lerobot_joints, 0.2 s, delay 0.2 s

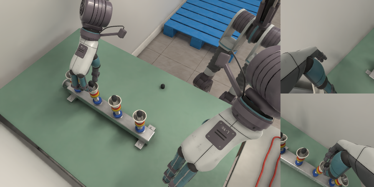R joints 110 51 -110 104 57 -47 52, 756 -199 190, 0 -2 -100, 96 28 0, 23, tips 21 37 153, 34 80 155, 9 80 154. L joints 66 43 -34 112 43 -95 39, 729 242 323, 0 0 -100, -100 0 0, 119, tips 21 13 152, 30 -130 154, 6 -130 154. Torso joints 523. Base. Camera 900 271 794, -35 -43 -83, -77 64 -2
{"right_j1.pos": 110.2, "right_j2.pos": 50.9, "right_j3.pos": -109.9, "right_j4.pos": 103.9, "right_j5.pos": 57.4, "right_j6.pos": -46.6, "right_j7.pos": 52.5, "right_grip.pos": 19, "right_thumb_x.pos": 21.2, "right_thumb_y.pos": 36.6, "right_thumb_z.pos": 153.3, "right_index_x.pos": 33.9, "right_index_y.pos": 79.5, "right_index_z.pos": 154.9, "right_middle_x.pos": 9.2, "right_middle_y.pos": 79.6, "right_middle_z.pos": 154.0, "left_j1.pos": 65.8, "left_j2.pos": 43.1, "left_j3.pos": -33.8, "left_j4.pos": 111.6, "left_j5.pos": 42.6, "left_j6.pos": -94.7, "left_j7.pos": 39.2, "left_grip.pos": 100, "left_thumb_x.pos": 21.4, "left_thumb_y.pos": 13.5, "left_thumb_z.pos": 151.9, "left_index_x.pos": 30.0, "left_index_y.pos": -129.6, "left_index_z.pos": 153.6, "left_middle_x.pos": 5.8, "left_middle_y.pos": -130.1, "left_middle_z.pos": 154.5, "t1.pos": 523.4, "forward.pos": 0.0, "left.pos": 0.0, "turn_left.pos": 0.0}

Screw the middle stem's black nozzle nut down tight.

{"right_j1.pos": 111.5, "right_j2.pos": 51.5, "right_j3.pos": -111.4, "right_j4.pos": 97.9, "right_j5.pos": 85.3, "right_j6.pos": -35.3, "right_j7.pos": 7.9, "right_grip.pos": 19, "right_thumb_x.pos": 20.8, "right_thumb_y.pos": 36.8, "right_thumb_z.pos": 153.3, "right_index_x.pos": 33.2, "right_index_y.pos": 79.1, "right_index_z.pos": 154.9, "right_middle_x.pos": 9.1, "right_middle_y.pos": 80.1, "right_middle_z.pos": 154.0, "left_j1.pos": 66.2, "left_j2.pos": 43.1, "left_j3.pos": -33.7, "left_j4.pos": 111.8, "left_j5.pos": 42.6, "left_j6.pos": -95.0, "left_j7.pos": 39.2, "left_grip.pos": 100, "left_thumb_x.pos": 21.3, "left_thumb_y.pos": 13.5, "left_thumb_z.pos": 151.9, "left_index_x.pos": 30.0, "left_index_y.pos": -129.5, "left_index_z.pos": 153.6, "left_middle_x.pos": 5.8, "left_middle_y.pos": -130.1, "left_middle_z.pos": 154.5, "t1.pos": 521.9, "forward.pos": -0.1, "left.pos": -0.1, "turn_left.pos": 0.0}
